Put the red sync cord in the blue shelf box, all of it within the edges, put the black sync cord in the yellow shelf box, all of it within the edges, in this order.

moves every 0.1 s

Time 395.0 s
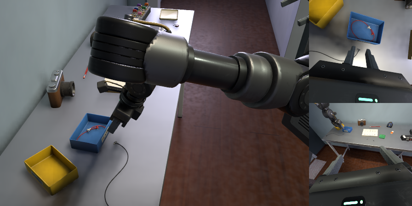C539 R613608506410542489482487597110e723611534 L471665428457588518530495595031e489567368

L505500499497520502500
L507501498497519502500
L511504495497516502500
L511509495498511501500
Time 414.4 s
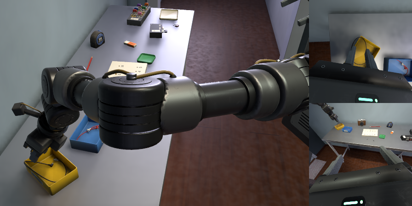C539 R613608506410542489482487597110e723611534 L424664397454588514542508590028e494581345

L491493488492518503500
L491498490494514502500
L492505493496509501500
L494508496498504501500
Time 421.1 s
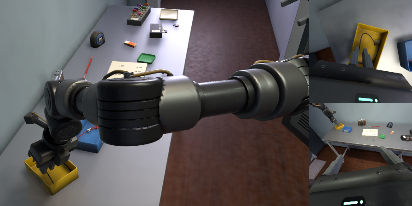C539 R613608506410542489482487597110e723611534 L430671393461591511563518576013e493581346

L529464499
L537466500
L541467501
L540471502
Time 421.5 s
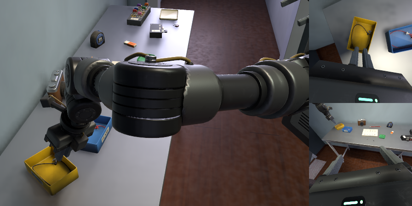C539 R613608506410542489482487597110e723611534 L444658393461591511563518576013e500570340

L531477502
L521486501
L510493500
hold
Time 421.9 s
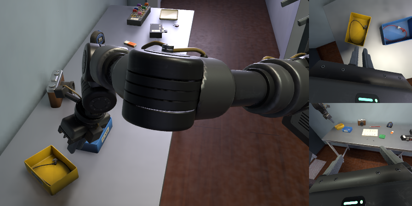C539 R613608506410542489482487597110e723611534 L451653394461591511563518576013e505565337

L500500500
hold
L500500500500500500540
L503494500500500500540
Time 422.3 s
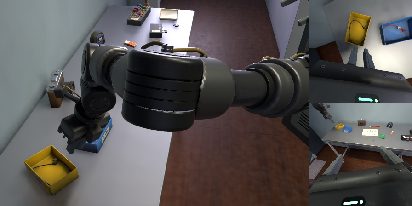C539 R613608506410542489482487597110e723611534 L451653394461592511563518576025e505565337

L507487500500500500540
L511480500500500500540
L514476500500500500533
L513478500
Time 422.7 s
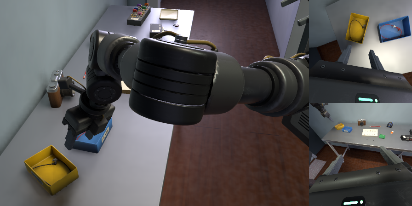C539 R613608506410542489482487597110e723611534 L455646394461592511563518576054e508561336

L510482500
L506490500
hold
hold
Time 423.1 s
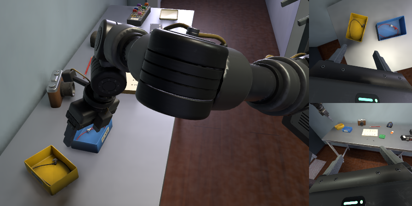C539 R613608506410542489482487597110e723611534 L457642394461592511563518576080e511557335

hold
hold
hold
hold
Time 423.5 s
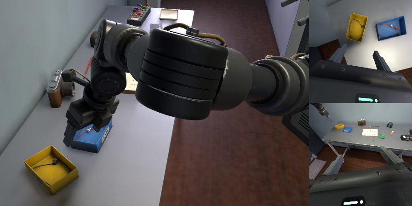C539 R613608506410542489482487597110e723611534 L457642394461592511563518576080e511558335

hold
hold
hold
hold
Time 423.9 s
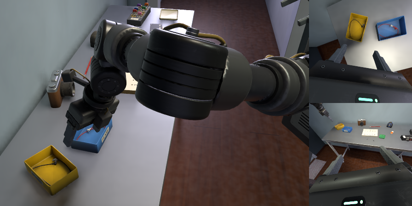C539 R613608506410542489482487597110e723611534 L457642394461592511563518576080e511558335

done
